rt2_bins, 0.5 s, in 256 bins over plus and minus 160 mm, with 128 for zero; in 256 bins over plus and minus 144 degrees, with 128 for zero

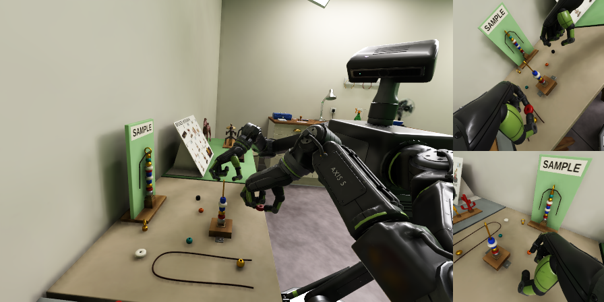R 449 -90 111, -5 50 -86, 99 10 0, 25, tips 16 19 107, 16 75 108, 6 44 74, -10 40 66, -22 39 60. L 375 125 130, 1 -1 -100, -92 40 -1, 8, tips 18 -30 106, 18 -62 108, 7 -45 63, -10 -41 57, -22 -41 52. Base. Camera 494 584 408, -6 -96 -26, -100 4 6

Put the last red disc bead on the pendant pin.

0 128 128 128 128 128 128 189 128 128 128 128 128 128 128 128 128 128 128 128 128 128 128 175 88 161 128 128 130 255 128 128 128 128 128 128 128 128 128 128 128 128 128 128 128 128 128 128
